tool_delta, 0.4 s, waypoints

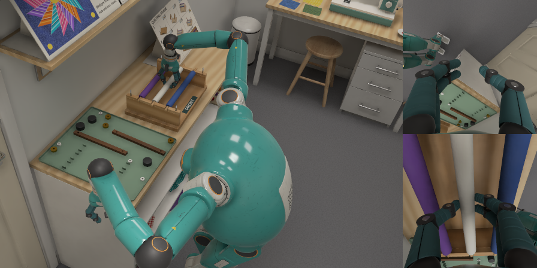R -47 1293 1655, 0 100 1, 92 0 -38, 21, tips 0 -25 145, 12 14 147, -12 14 146. L -207 1185 798, 1 100 0, -96 1 -26, 33, tips 0 26 145, 12 -25 146, -12 -25 146. Base. Camera 1403, 6 70 71, 100 -8 0

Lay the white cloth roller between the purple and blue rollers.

R500500498500500500505t500497500i500503500m500503500 L500500500500500500501t500500500i500499500m500499500 B500500500
